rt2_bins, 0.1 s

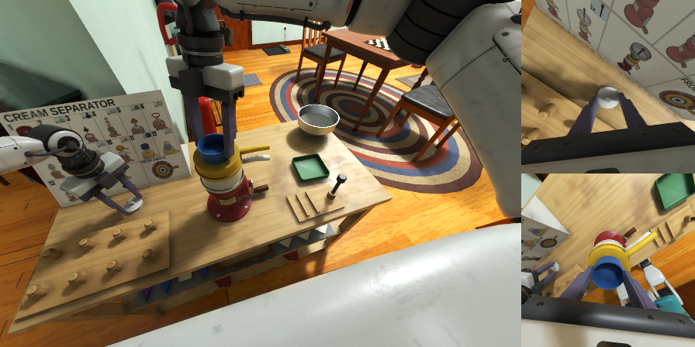R 457 4 247, -13 11 -99, -66 -75 0, 71. L 525 319 18, 0 0 -100, 75 -66 0, 51. Base. Head -15 52. Camera 143 -20 520, 60 -16 -78, -26 -96 0

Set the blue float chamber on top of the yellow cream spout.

0 128 128 128 128 128 128 129 128 128 128 128 128 129 184 128 128 128 128 128
